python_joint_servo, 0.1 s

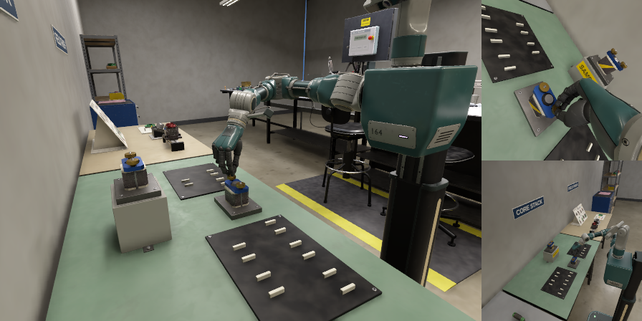R joints 116 85 -121 125 82 -49 12, 447 -258 103, -2 -1 -100, 87 50 -2, 3, tips 15 39 124, 23 56 125, 6 57 125, -10 40 66, -21 39 59. Torso joints 687. Base. Camera 781 460 390, -43 -85 -31, -89 46 -3
arm.servo_j([2.028, 1.483, -2.114, 2.176, 1.427, -0.863, 0.208])
arm.gripper.move(0.003)
arm.move_thumb(0.015, 0.039, 0.124)
arm.move_index(0.023, 0.056, 0.125)
arm.move_middle(0.006, 0.057, 0.125)
arm.move_ring(-0.010, 0.040, 0.066)
arm.move_little(-0.021, 0.039, 0.059)
torso.move(0.687)
base.move(0.000, 0.000, 0.000)

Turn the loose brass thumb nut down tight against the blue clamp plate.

arm.servo_j([1.988, 1.448, -2.081, 2.035, 1.823, -0.874, -0.418])
arm.gripper.move(0.006)
arm.move_thumb(0.015, 0.036, 0.124)
arm.move_index(0.023, 0.058, 0.125)
arm.move_middle(0.006, 0.058, 0.126)
arm.move_ring(-0.010, 0.040, 0.065)
arm.move_little(-0.021, 0.039, 0.060)
